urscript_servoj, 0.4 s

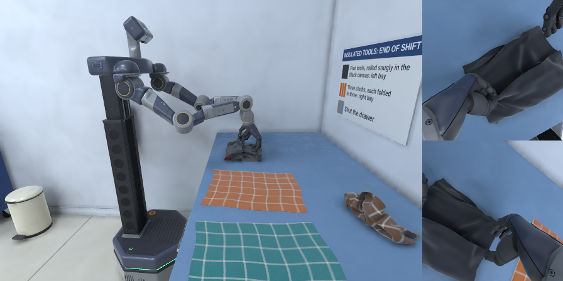R joints 8 62 -39 46 36 -83 20, 634 -106 896, -39 11 -91, 92 5 -39, 39, tips 15 20 124, 21 74 125, 4 74 125, -13 74 122, -27 76 109. L joints 3 64 -34 32 40 -92 18, 590 99 876, -64 -16 -75, -76 5 64, 0, tips 14 -45 122, 21 -57 125, 4 -53 125, -13 -50 121, -27 -52 109. Torso joints 601. Base. Camera 587 -1226 1282, -12 95 -30, 99 12 -4
servoj([0.1349, 1.0777, -0.6779, 0.7964, 0.6278, -1.4561, 0.3463]) # right
rq_move(152) # right
set_thumb([0.015, 0.020, 0.124]) # right
set_index([0.021, 0.074, 0.125]) # right
set_middle([0.004, 0.074, 0.125]) # right
set_ring([-0.013, 0.074, 0.122]) # right
set_little([-0.027, 0.076, 0.109]) # right
servoj([0.0532, 1.1252, -0.5885, 0.5613, 0.6907, -1.6130, 0.3121]) # left
rq_move(255) # left
set_thumb([0.014, -0.045, 0.122]) # left
set_index([0.021, -0.057, 0.125]) # left
set_middle([0.004, -0.053, 0.125]) # left
set_ring([-0.013, -0.050, 0.121]) # left
set_little([-0.027, -0.052, 0.109]) # left
set_torso([0.601])
set_base([0.000, 0.000, 0.0000])

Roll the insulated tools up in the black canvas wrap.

servoj([0.1661, 1.0516, -0.6880, 0.8780, 0.6016, -1.4554, 0.3566]) # right
set_ring([-0.013, 0.075, 0.122]) # right
set_little([-0.027, 0.077, 0.109]) # right
servoj([0.0529, 1.1257, -0.5885, 0.5598, 0.6906, -1.6123, 0.3116]) # left
set_thumb([0.017, -0.058, 0.116]) # left
set_index([0.020, -0.046, 0.121]) # left
set_middle([0.004, -0.050, 0.123]) # left
set_little([-0.028, -0.053, 0.109]) # left
set_base([0.000, 0.000, -0.0001])
